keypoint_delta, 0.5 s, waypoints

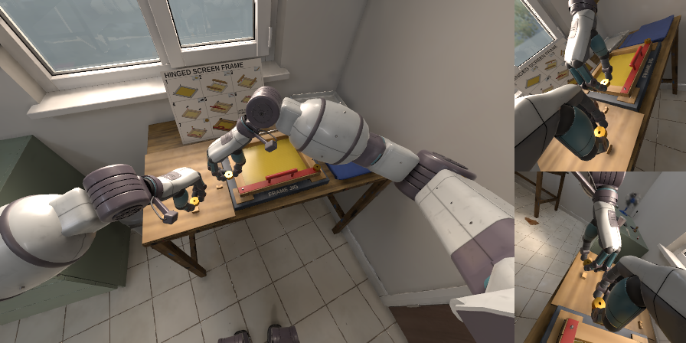R -93 505 366, 0 100 -1, -99 0 -15, 17, tips 22 38 153, 34 76 155, 9 74 155. L -194 528 278, 1 100 0, -34 0 -94, 17, tips 21 -38 153, 34 -73 155, 9 -77 154. Base. Head -8 54. Camera 641, 0 80 59, 100 0 0

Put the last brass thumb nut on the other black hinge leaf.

R579499593487501497517501500t501514496i499493498m500493497 L606503551506499514489499489t502486496i498509497m500506498 B500500500 E500500
